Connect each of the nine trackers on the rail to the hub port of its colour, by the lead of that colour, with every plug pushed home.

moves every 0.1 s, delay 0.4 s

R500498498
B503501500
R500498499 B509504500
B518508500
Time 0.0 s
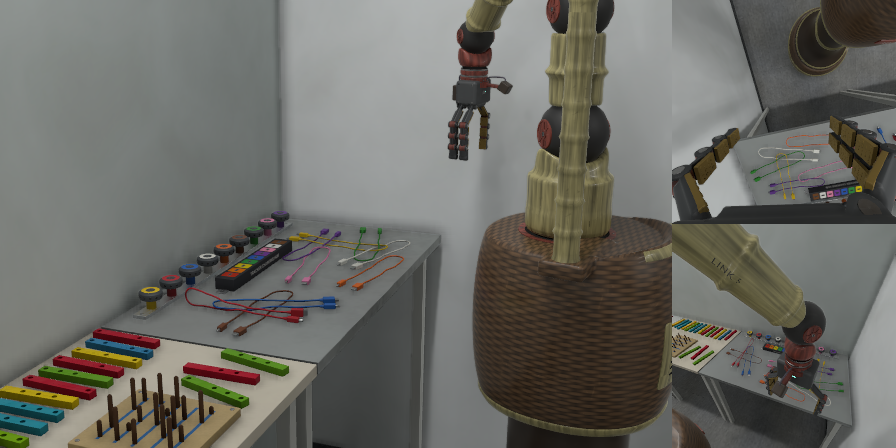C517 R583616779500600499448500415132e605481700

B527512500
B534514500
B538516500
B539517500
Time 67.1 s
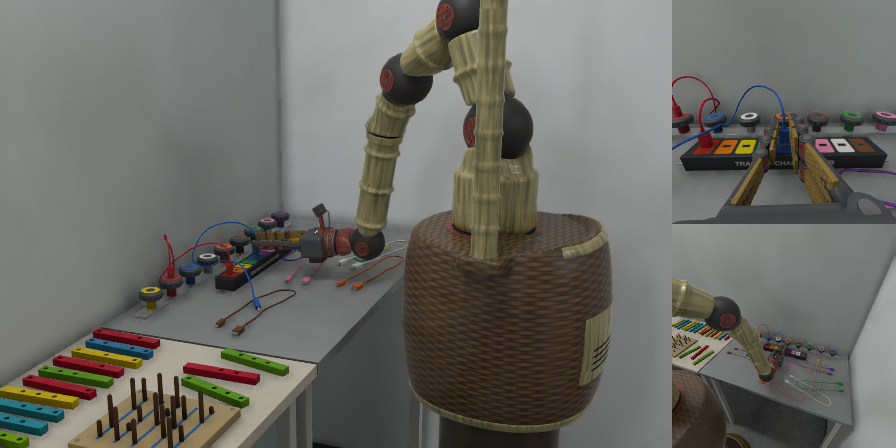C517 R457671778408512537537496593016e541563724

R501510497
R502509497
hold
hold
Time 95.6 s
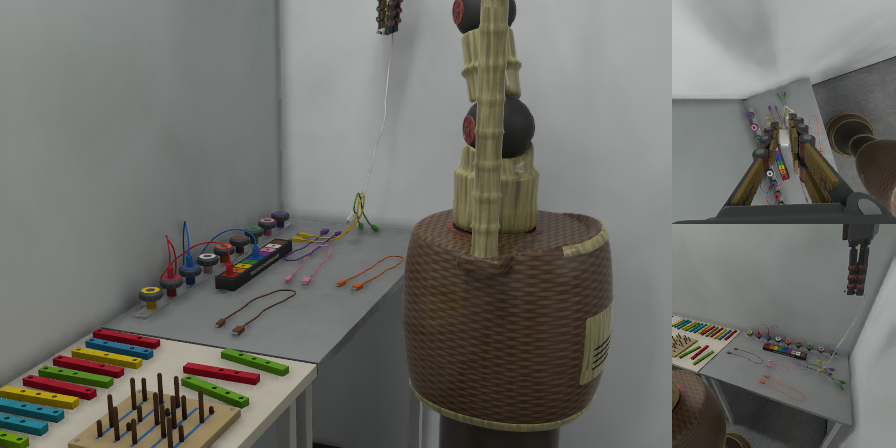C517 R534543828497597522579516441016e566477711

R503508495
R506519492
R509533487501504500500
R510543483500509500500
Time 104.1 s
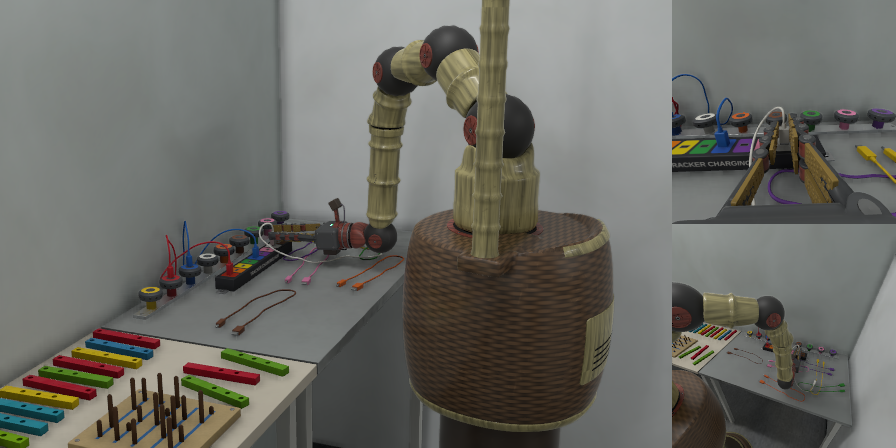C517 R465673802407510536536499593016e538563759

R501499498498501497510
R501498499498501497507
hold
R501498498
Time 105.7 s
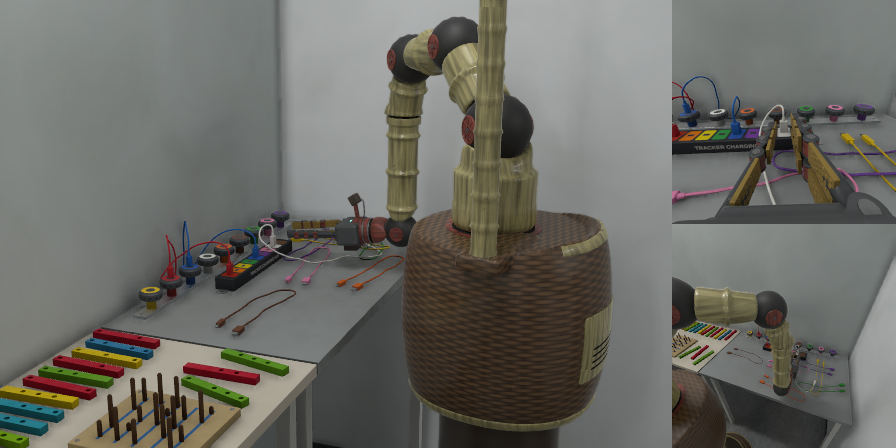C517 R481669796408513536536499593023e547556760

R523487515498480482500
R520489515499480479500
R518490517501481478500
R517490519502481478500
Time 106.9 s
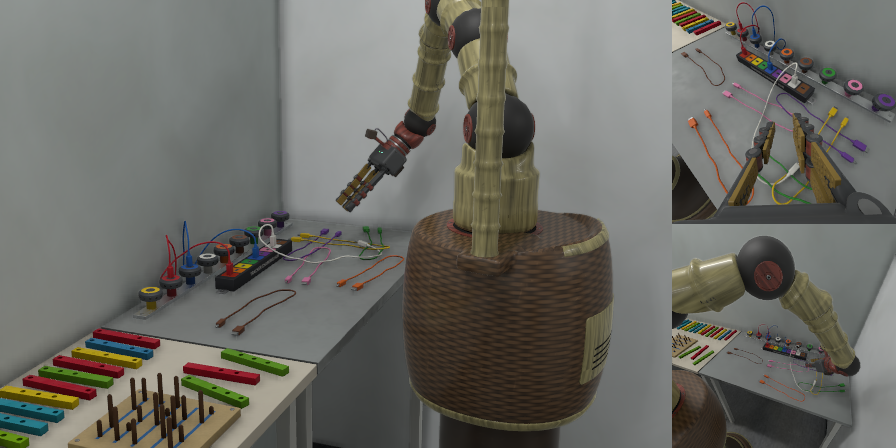C517 R512654814438574474461500592029e567526760

R511497525521475479500
R511499527523473482500
R511500529524471485500
R511505532520469490500
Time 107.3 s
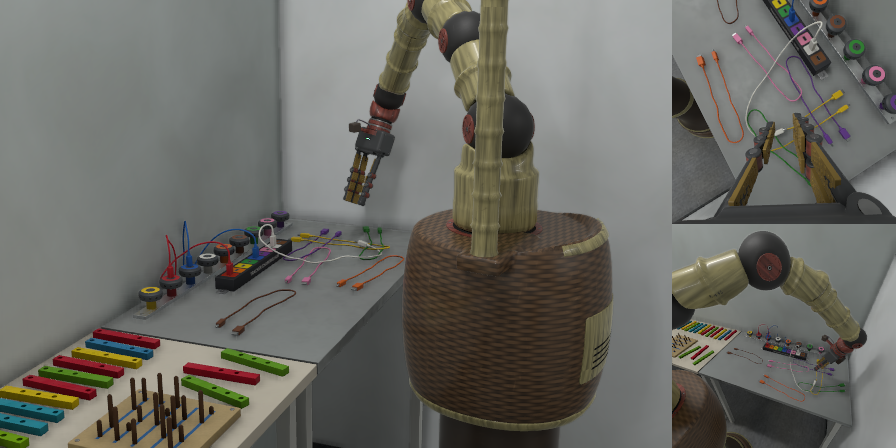C517 R516653823470592475435500576029e558524759

R510508536514468494500
R508516540508468498500
R505522540504470499500
R502531533501477500500
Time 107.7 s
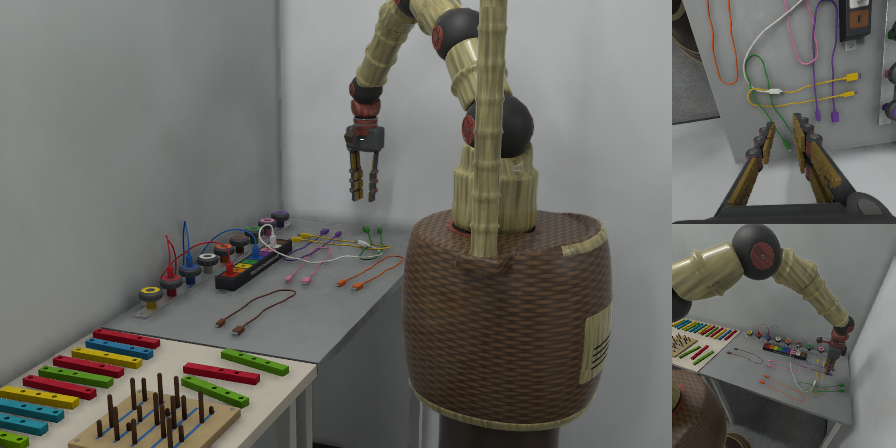C517 R522654836501600503409500541029e550521754

R499537525501485500500
R498532514502492500500
R498521504
R499509500
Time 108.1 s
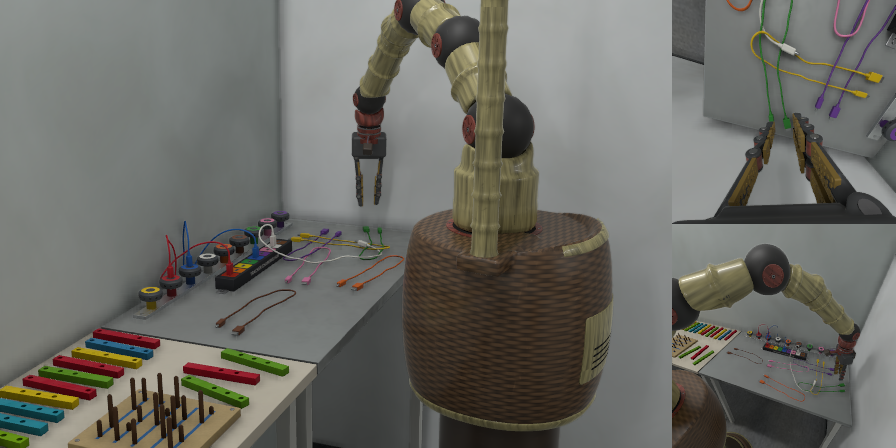C517 R524662852500599513400500498029e550529760

hold
R500500499
hold
hold
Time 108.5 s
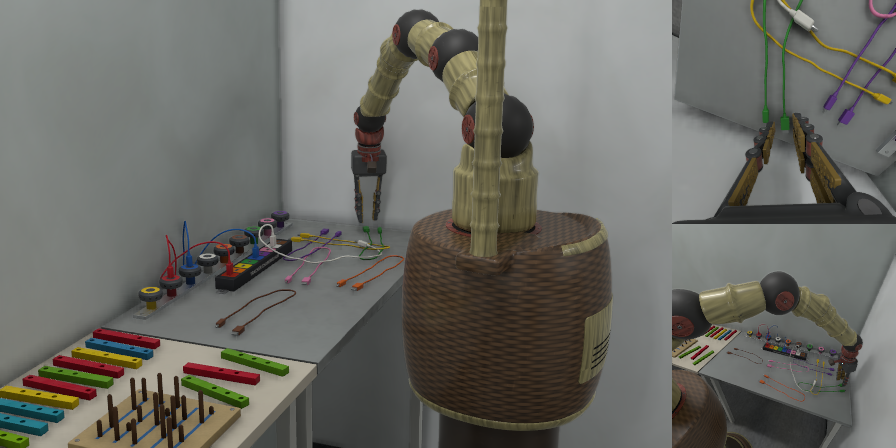C517 R524674858499599513401500488029e550543766

hold
R500503497
R500508496501499500500
R500513496
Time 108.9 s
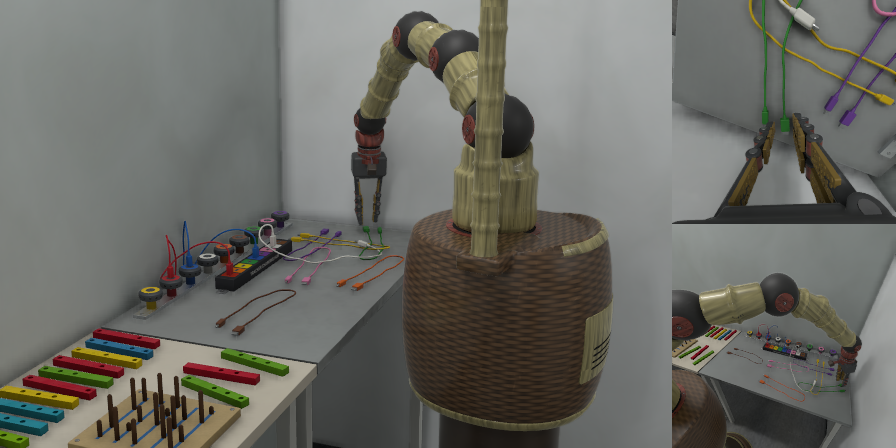C517 R524675858499599514401500489029e550544766

R499513498501499501500
R500511498
R501506499
R501502498
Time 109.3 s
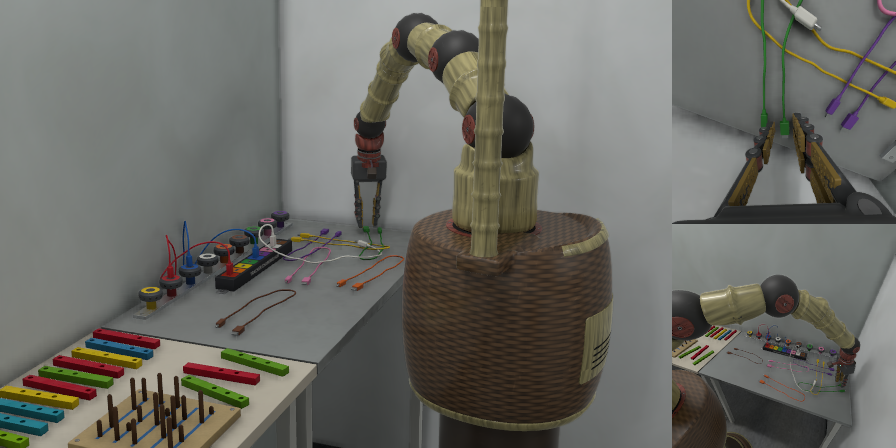C517 R524678857499599514401500488029e550545766

hold
R500500498
R500500498500500499471
hold
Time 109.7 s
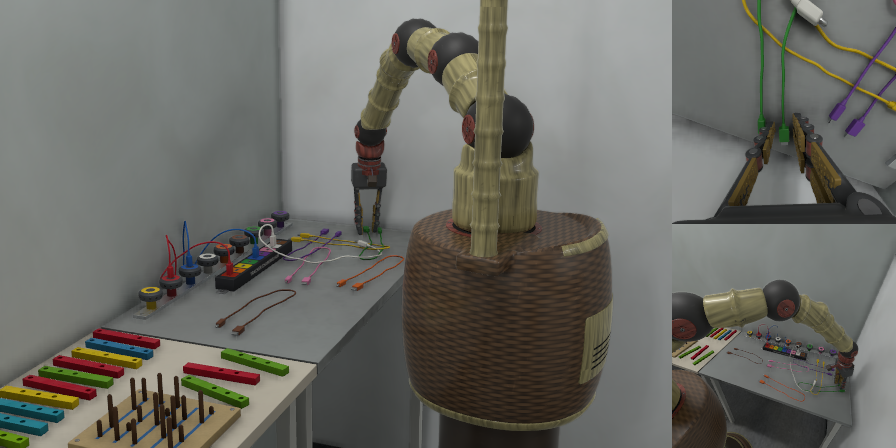C517 R523682857498599515401500487029e550548767

hold
hold
hold
hold
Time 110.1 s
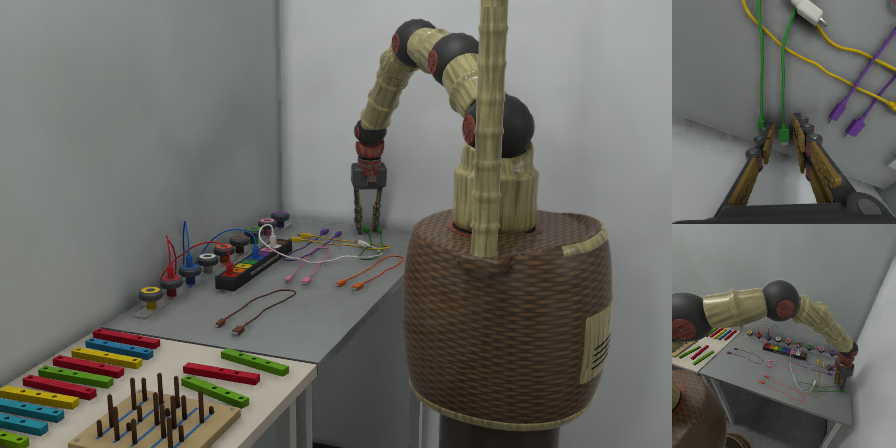C517 R523682857498599515401500487029e550548767

hold
hold
hold
hold
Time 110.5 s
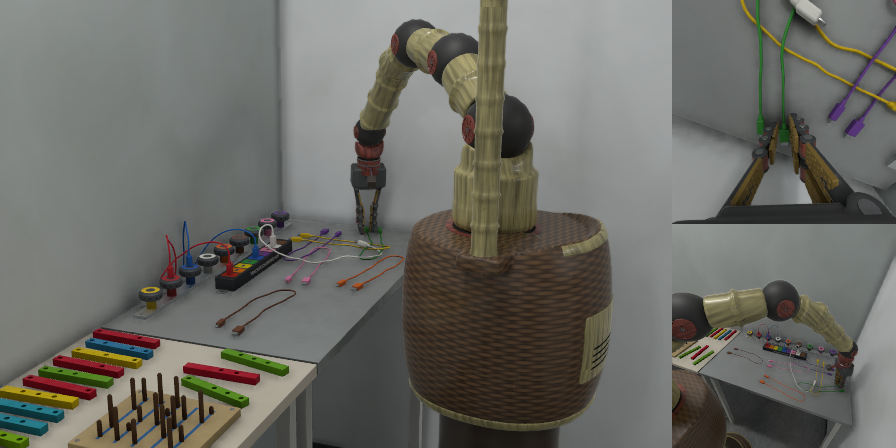C517 R523683857498599515401500487016e549549767

R501486496
R501471494
R500455490
R500450482
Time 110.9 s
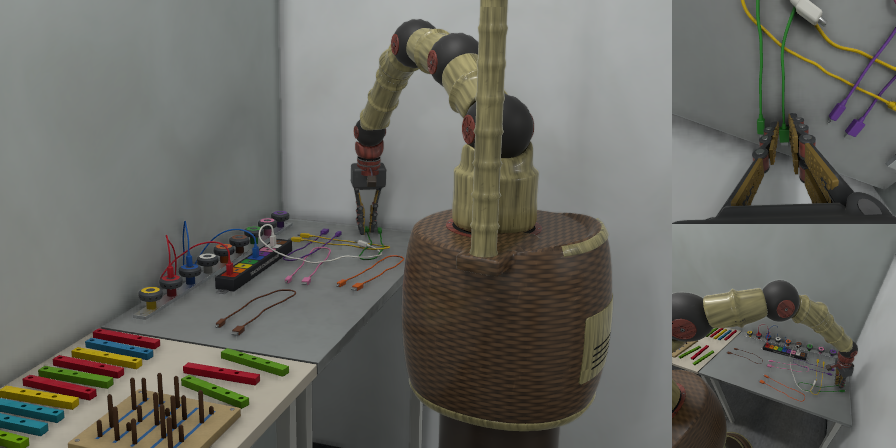C517 R523683857498599515401500487016e549548767

R499448475
R499448470
R499450464499500500500
R500451459
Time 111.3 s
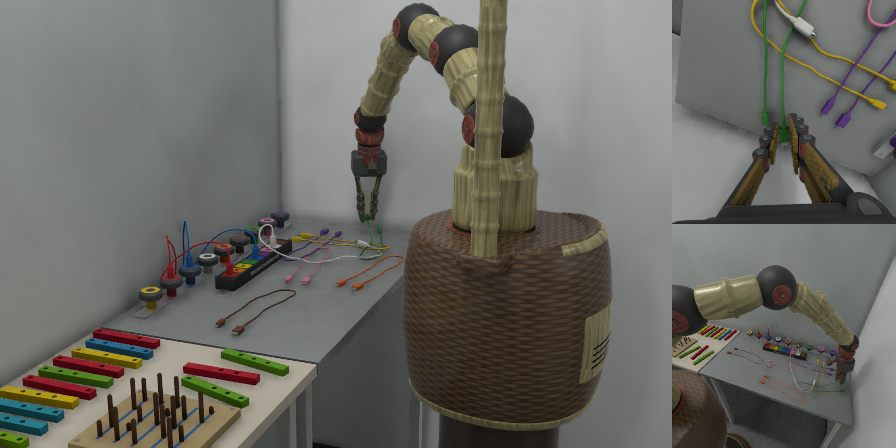C517 R523671854498599515401500487016e550539764

R499454456
R499457456
R499461455
R499462455
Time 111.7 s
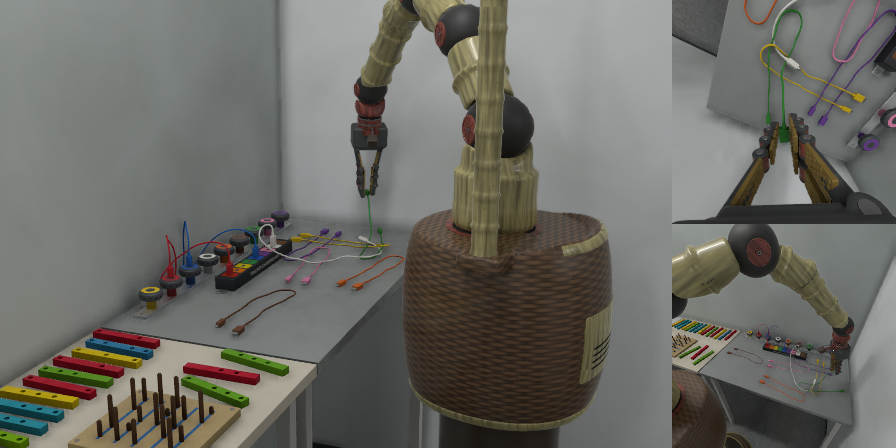C517 R523650841498599516401500487016e551519753

R498461454
R498458456
R499452460
R500447466
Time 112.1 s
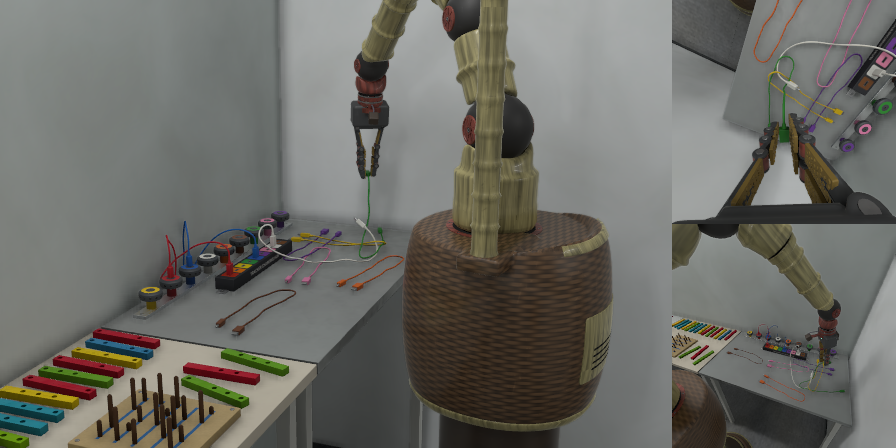C517 R523633823498599516401500487016e554501737

R500444476
R500442487
R500440497
R500440502
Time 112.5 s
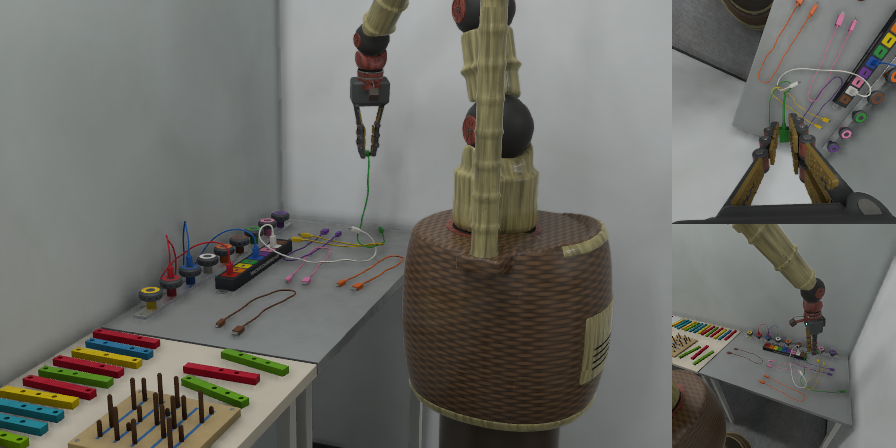C517 R522615806498599516401500487016e557486719

R500438506
R500436509
R501438510
R501440510
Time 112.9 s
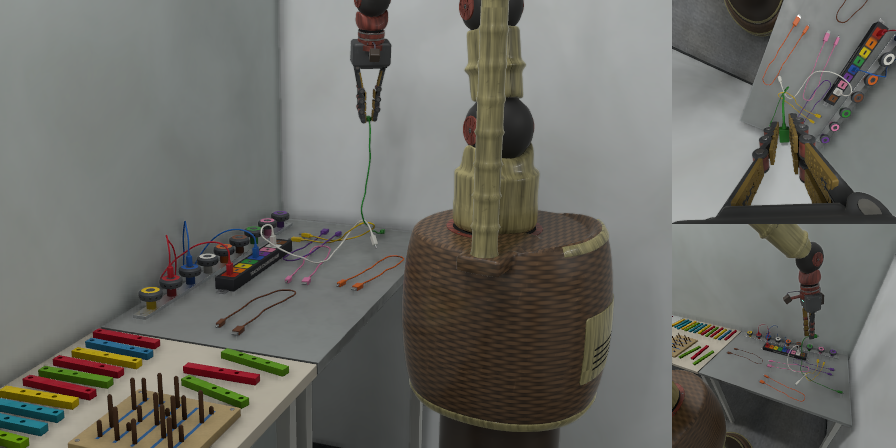C517 R522595802498599515401500487016e562478705

R501441511
R501443511
R501455509
R501468506
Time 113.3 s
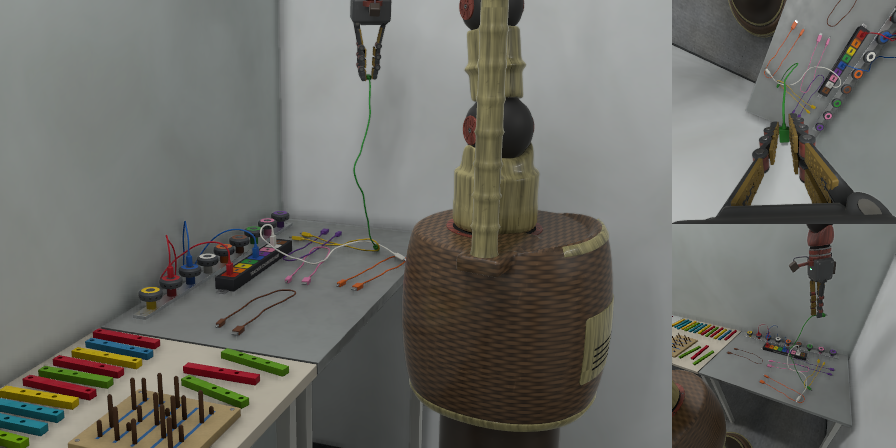C517 R522567806498599515401500487016e564475701

R501482502
R501491500
hold
hold
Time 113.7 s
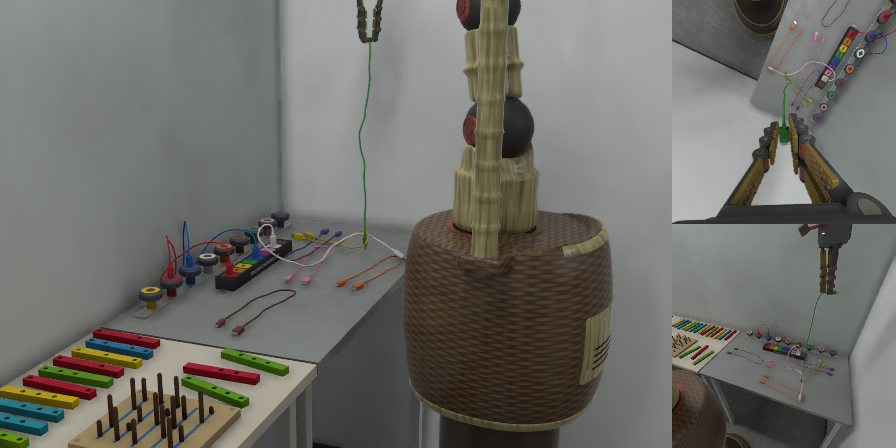C517 R522546811498599515401500487016e564474703

R500498498
hold
hold
hold
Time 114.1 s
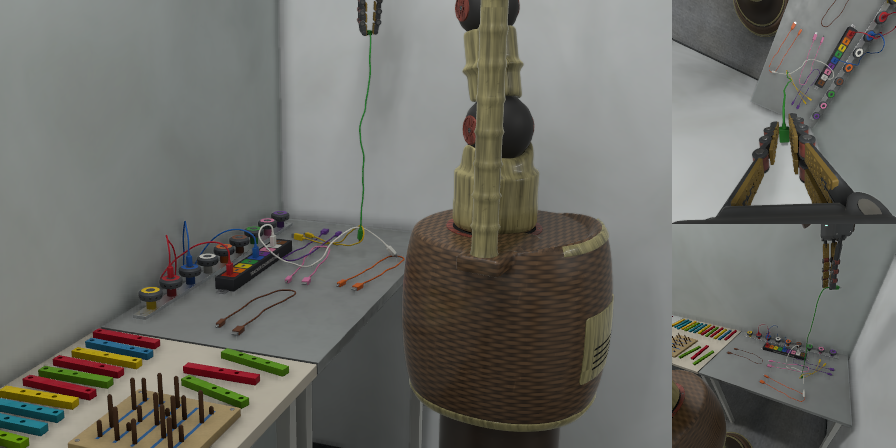C517 R523543811498599515401500487016e564475704

hold
hold
R499498497e498509503
R495498490
R489499480
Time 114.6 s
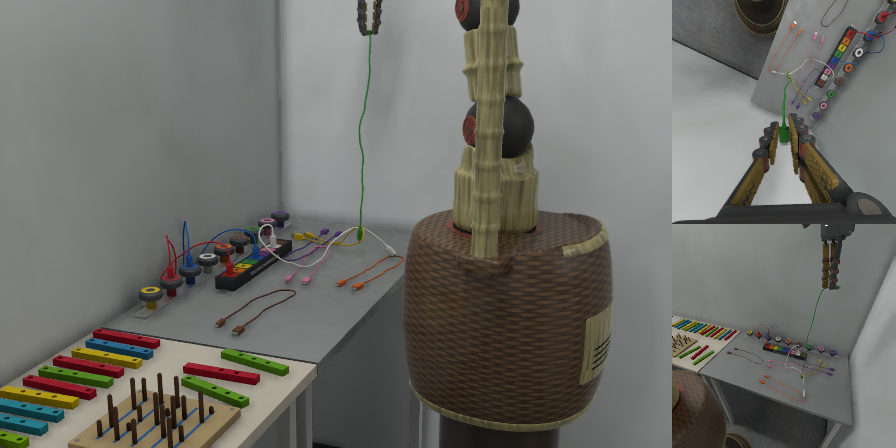C517 R522543811498599515401500487016e564475704

R482497470
R479499463
R478499461
R478499462
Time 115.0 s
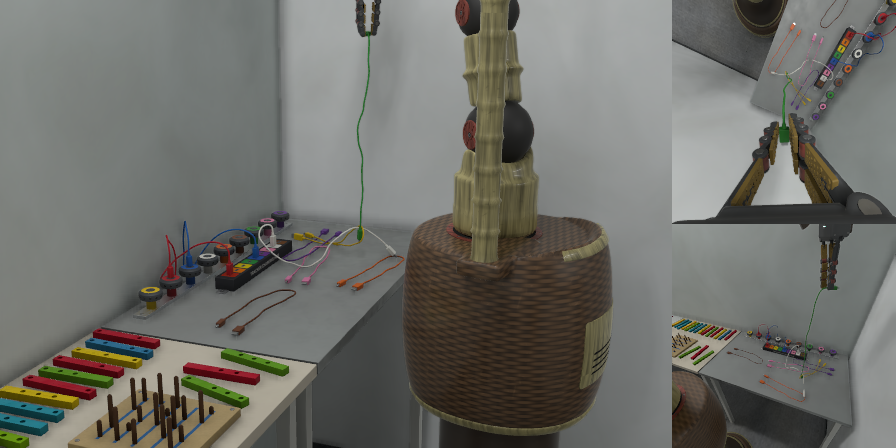C517 R522544810498599515401500487016e564477703

R479499462
R480499461
R481498460
R482497459
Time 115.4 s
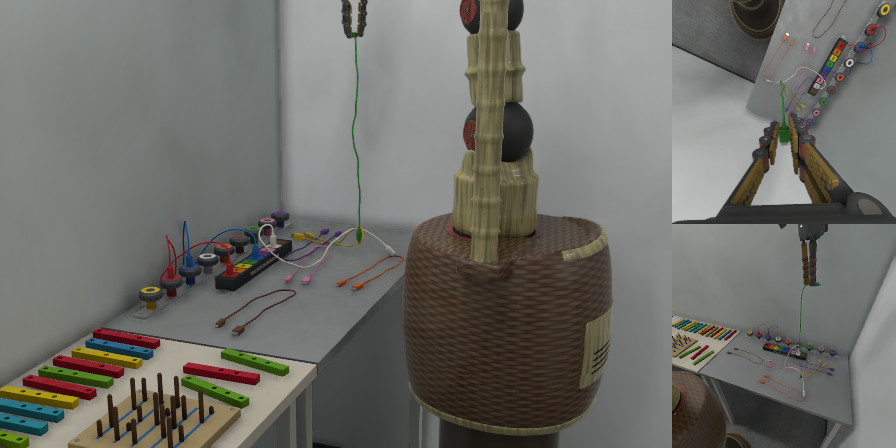C517 R512543795499599516401501487016e565473693

R483496459
R484496459
R484496459
R485497461
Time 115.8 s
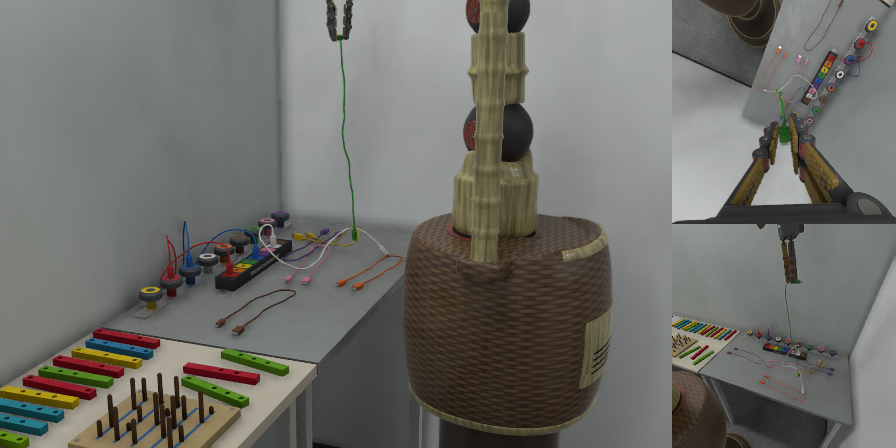C517 R503543779499599516401501487016e567471684

R488497467
R492497475
R497498486
R500498495
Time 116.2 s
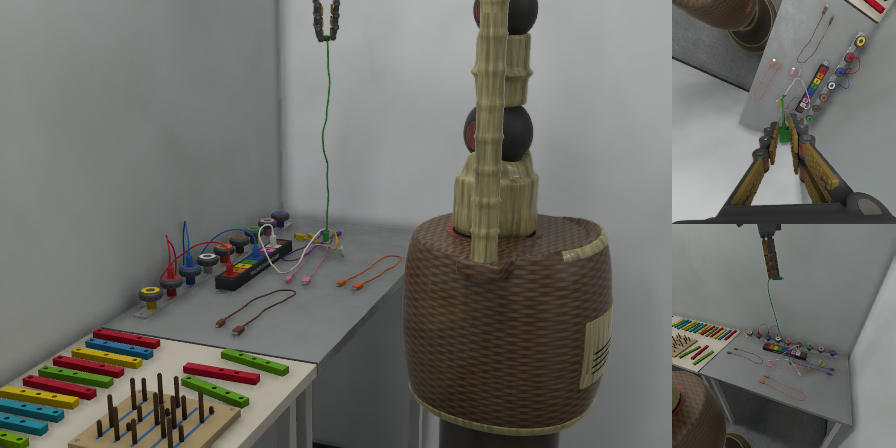C517 R496542762499599516401501487016e570470676

R501498499
hold
hold
hold
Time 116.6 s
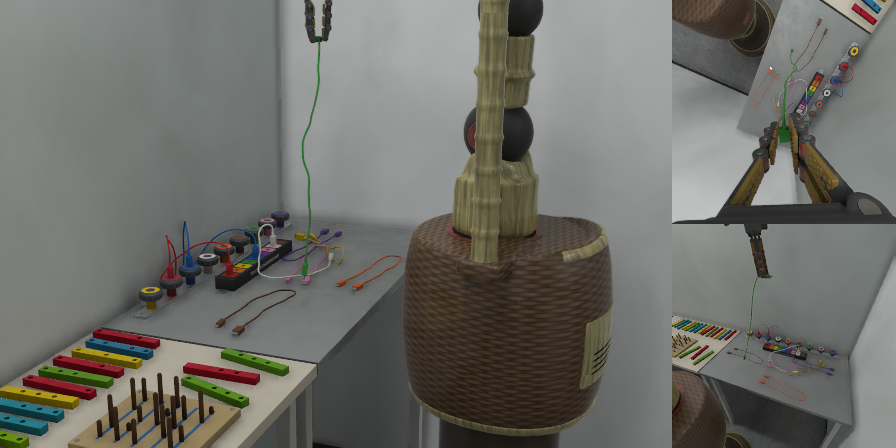C517 R493542753499599516401501487016e572470672

hold
hold
R503499501
hold
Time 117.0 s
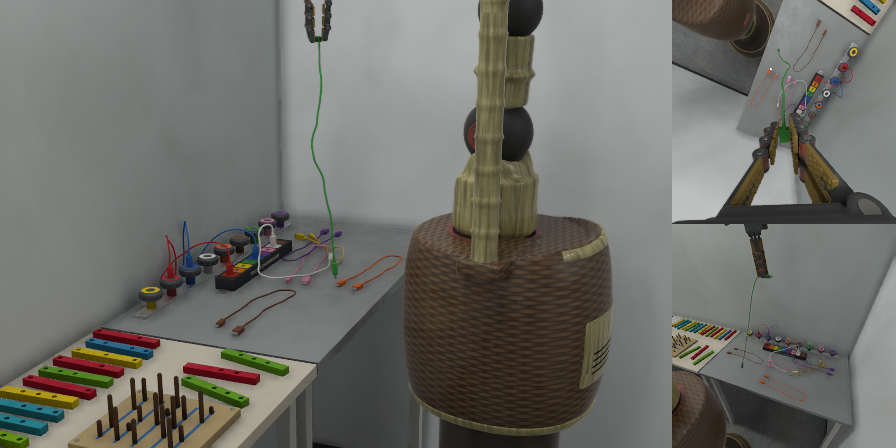C517 R493542752498599515401500487016e572470672

hold
hold
hold
hold
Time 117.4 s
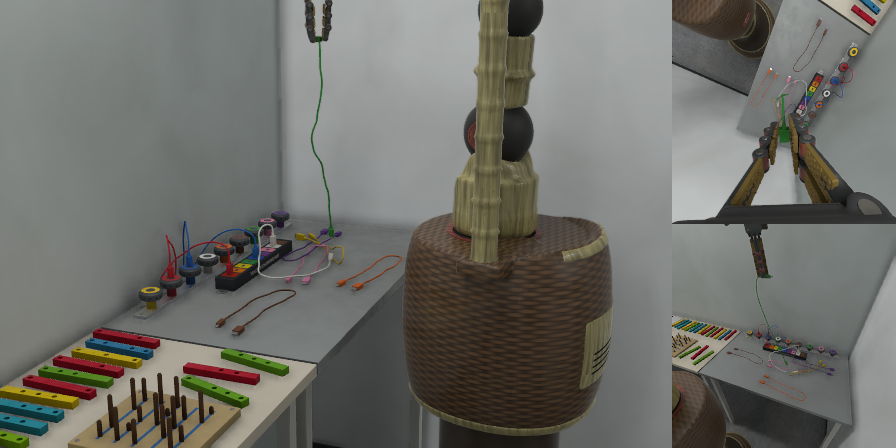C517 R493542753498599515401500487016e572470672

hold
hold
hold
hold
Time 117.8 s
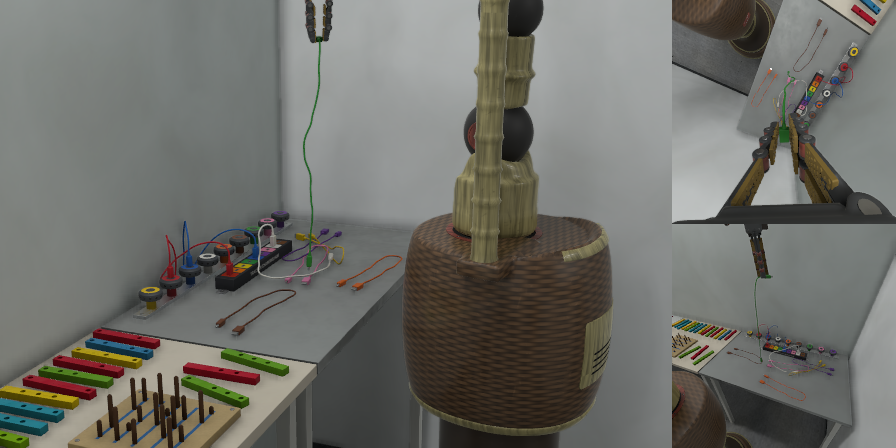C517 R493542753498599515401500487016e572470672

hold
hold
hold
hold
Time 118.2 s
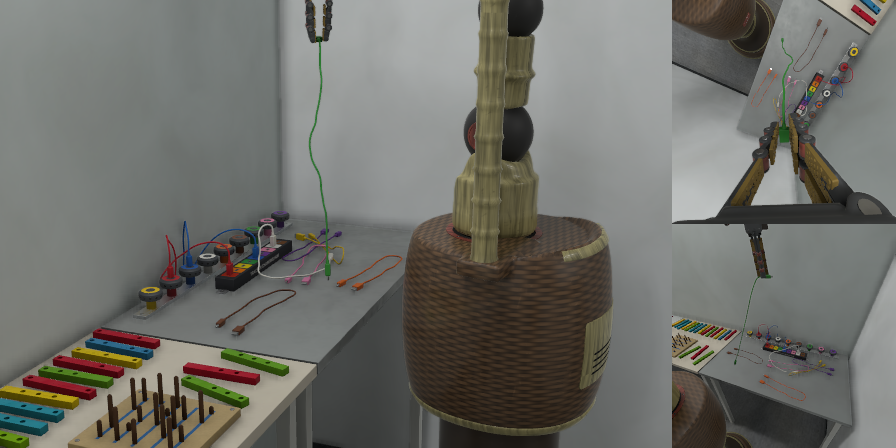C517 R493542753498599515401500487016e572470672

hold
hold
hold
hold
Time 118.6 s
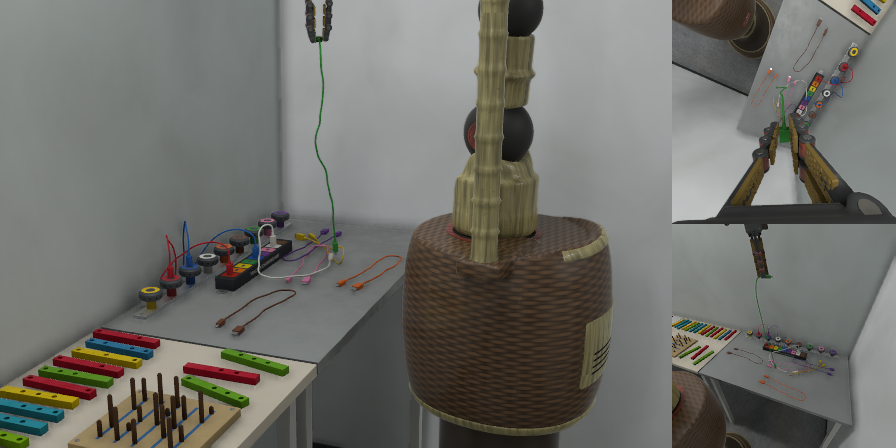C517 R493542753498599515401500487016e572470672

hold
hold
hold
hold
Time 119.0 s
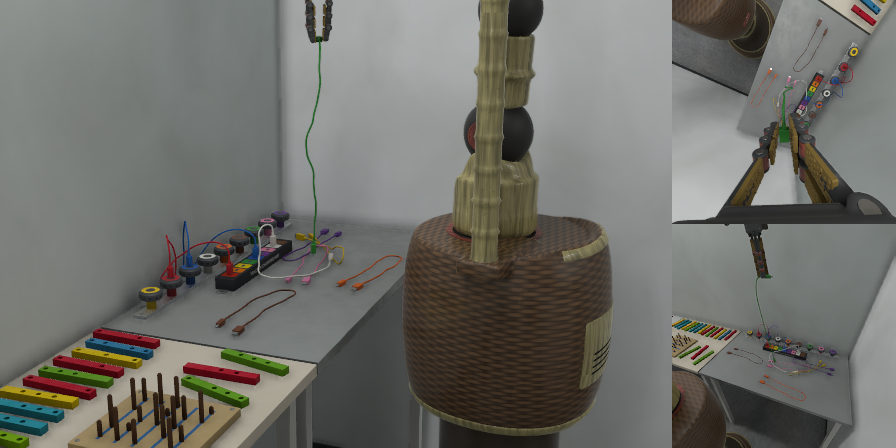C517 R493542753498599515401500487016e572470672

hold
hold
hold
hold
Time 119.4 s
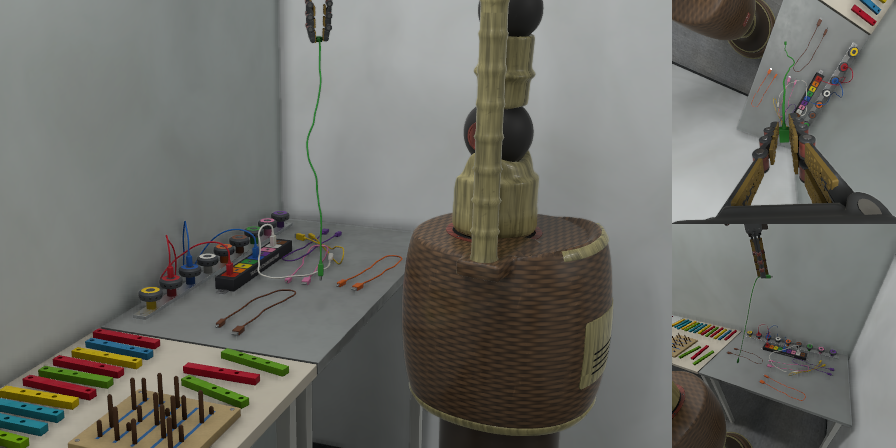C517 R493542753498599515401500487016e572470672

hold
hold
hold
hold
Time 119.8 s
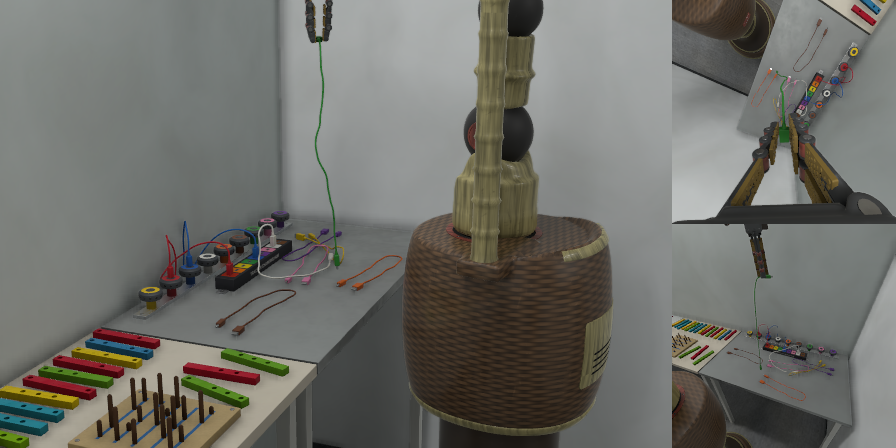C517 R493542753498599515401500487016e572470672

hold
hold
hold
hold
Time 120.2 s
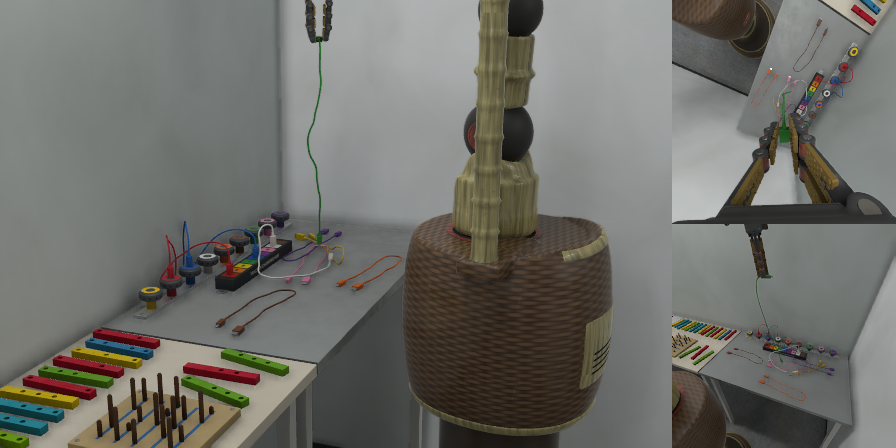C517 R493542753498599515401500487016e572470672

hold
R502495491
R503492479
R504492461499502500500
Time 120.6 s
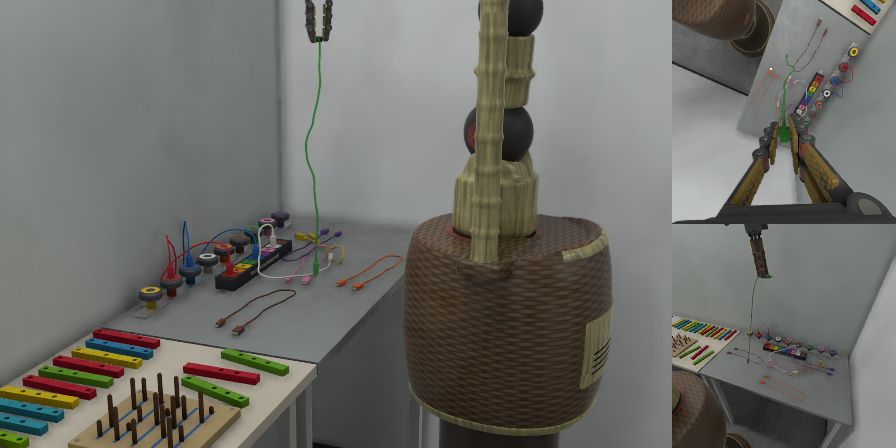C517 R493542753498599515401500487016e572470672

R505496447496505500500
R505508441491510500500
R504523444487515500500
R502539459483520501500
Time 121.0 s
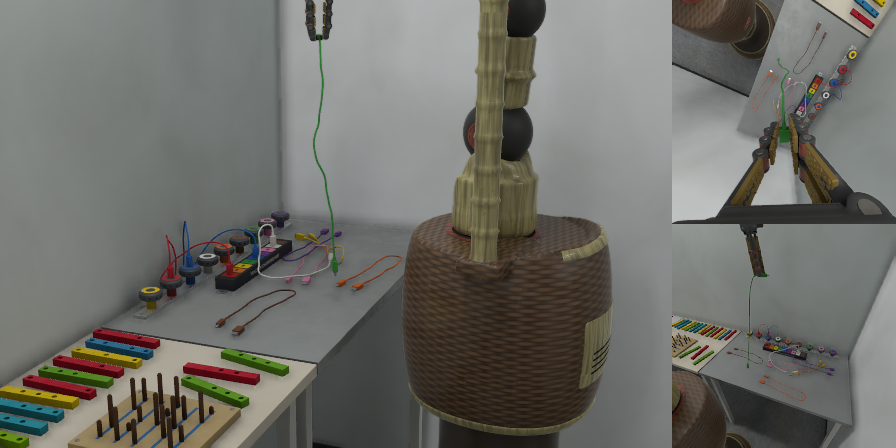C517 R494540747498599515401500487016e575469669

R501549476480524502500
R500554493479525504500
R499553504481525506500
R496550512483525508500
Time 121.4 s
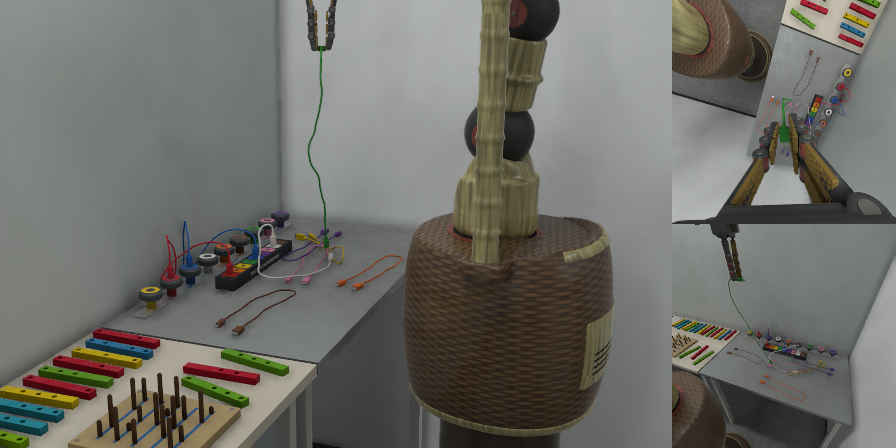C517 R495546723500600504400500504016e582469663

R493547517484525509500
R488544522485525510500
R484541527486525512500
R482540529487525513500
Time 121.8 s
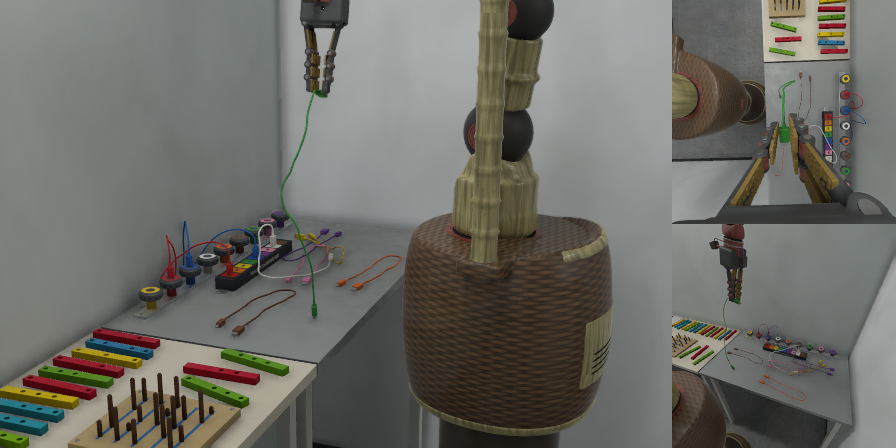C517 R494569721491597477408500539016e576470668

R482539529488525515500
R483539528490525515500
R483538526491524516500
R483537524493524516500
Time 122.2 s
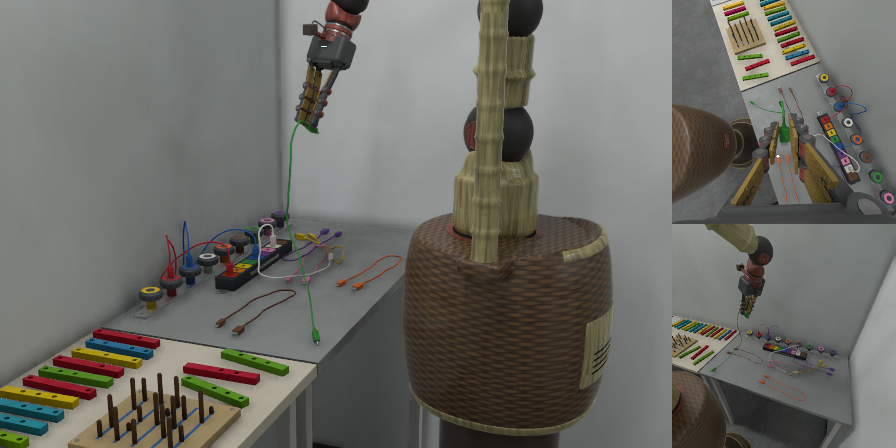C517 R488587730466587463427501568016e567473681

R483536524494524516500
R484535522495523516500
R484535521497522516500
R485534520499521515500
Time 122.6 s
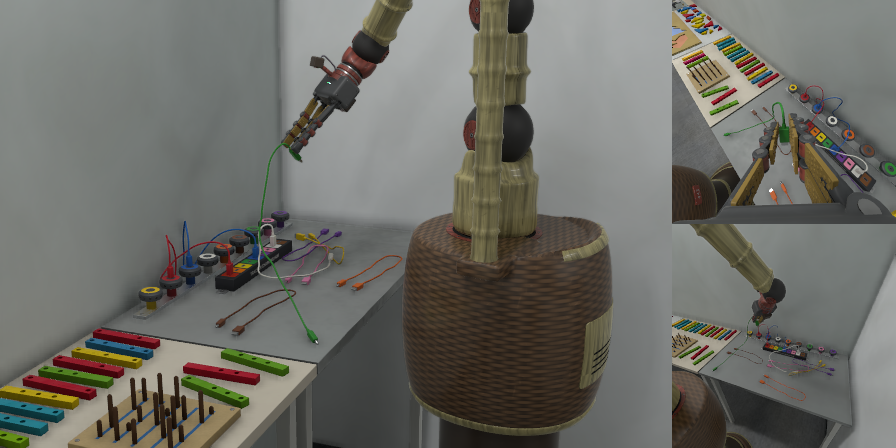C517 R480603741437570467454501589016e561480697

R485533520499521515500e480537532
R484533519500521515500
R483535519501521515500
R481538520503520515500
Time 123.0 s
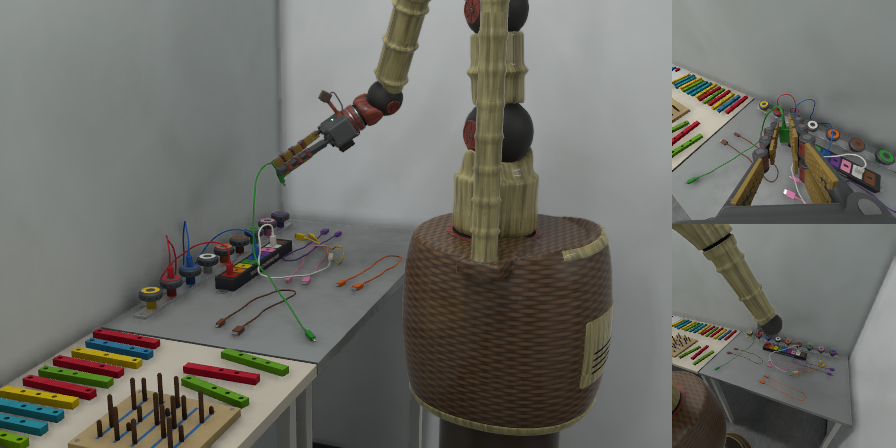C517 R472619751416552486484501599016e557491711

R480542522504520514500
R479547523504517512500
R480550522503514509500
R484551516502509506500
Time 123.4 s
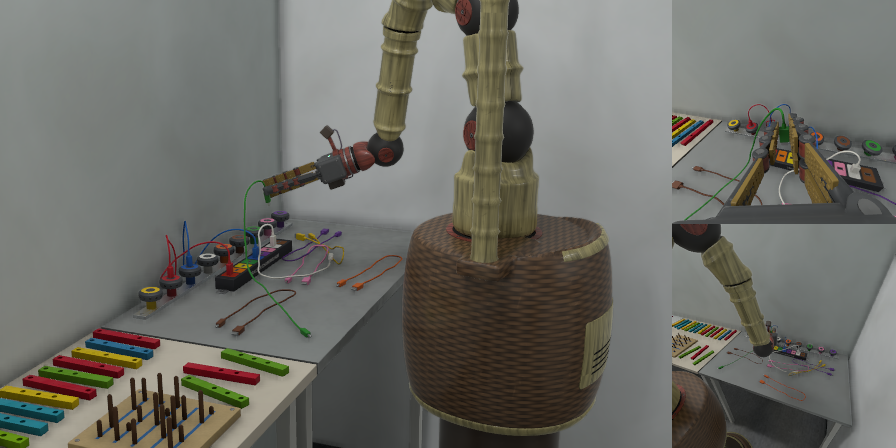C517 R465633759406533511512501599016e548507723

R489548510501505503500
R496537504501503501500
R499524500
R501512498
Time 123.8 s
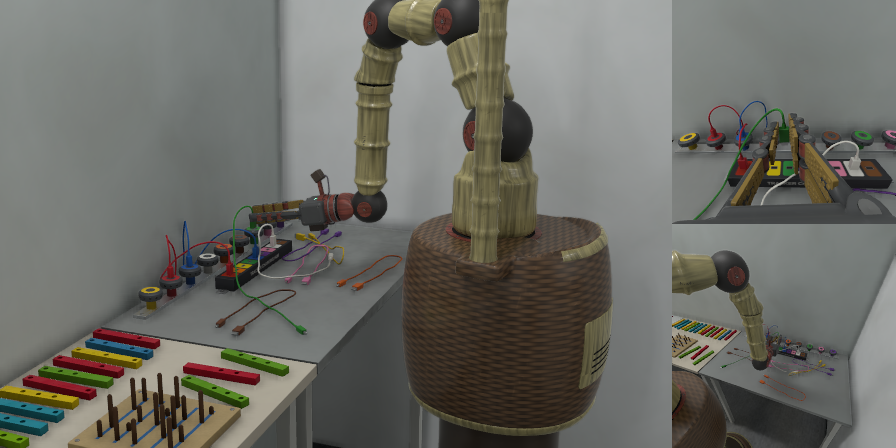C517 R456653769407517532533500595016e533535732

R500505499
hold
R500499499
hold
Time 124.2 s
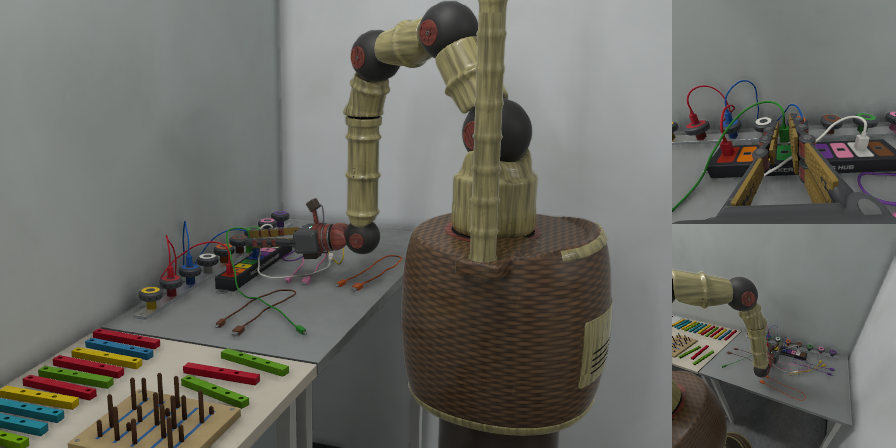C517 R454668770408515536536500593016e526552736

hold
hold
hold
hold
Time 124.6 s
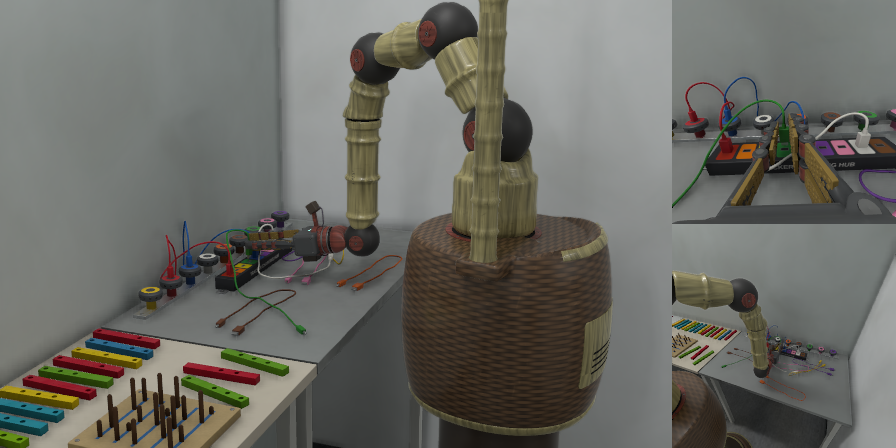C517 R454668770408515536536500593016e526554736

R500498499
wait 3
R501501498501500501500
R502503498
R502504498501500501500
R501503499
R501503499
R501502499
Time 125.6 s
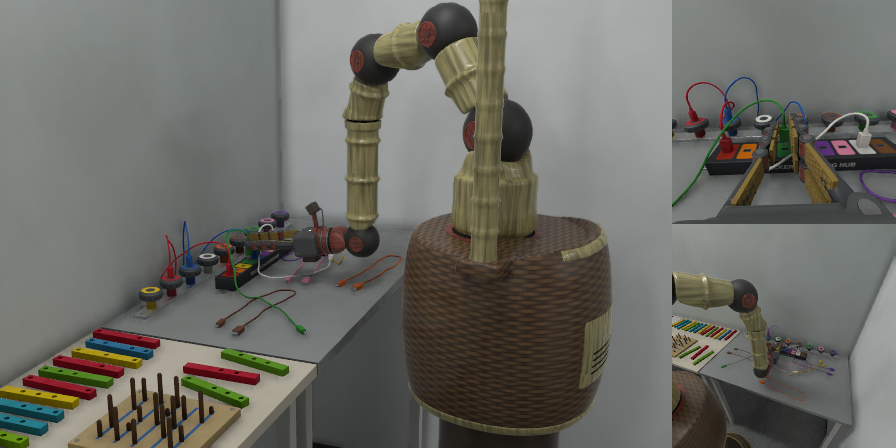C517 R454669770408515536536500593016e526554736

R501504499
R501506498
R501508498
R501510498
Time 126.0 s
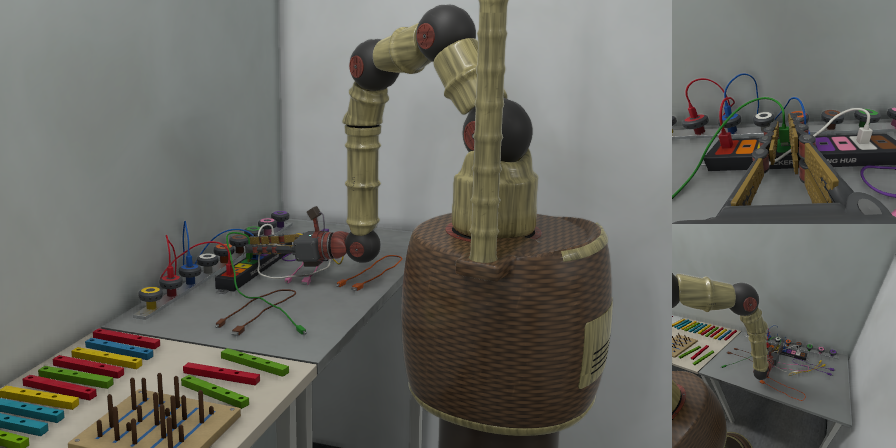C517 R454671770408513536536499593016e525557737

R501512498
R501514497
R501513497
hold
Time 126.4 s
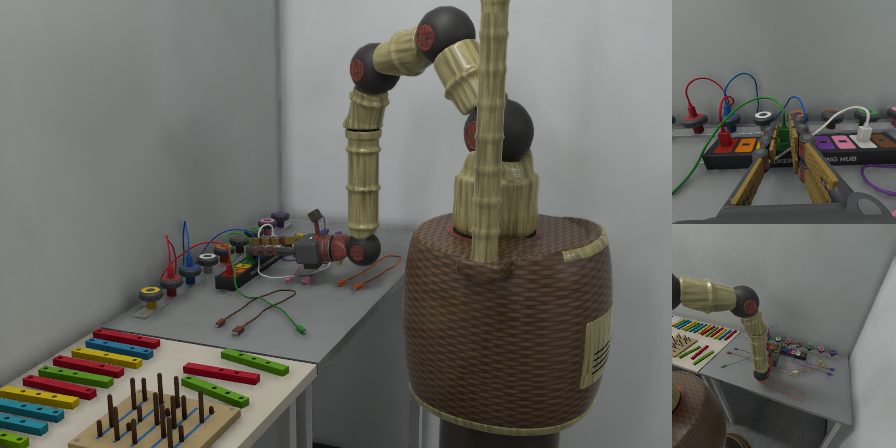C517 R454672770407512536536499593016e525559737

R502509497
hold
R502508497
R501504498
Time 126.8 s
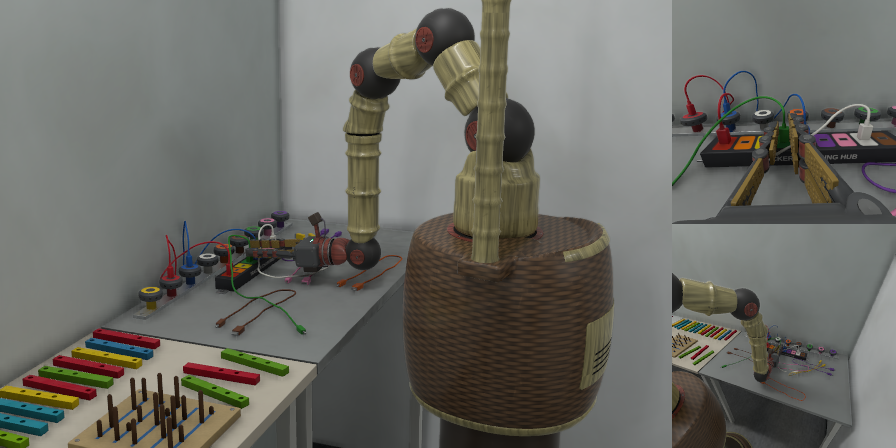C517 R454673770407511536536499593016e525562738

R501499498498500497510
R501498498498500498507
hold
R501498498
hold
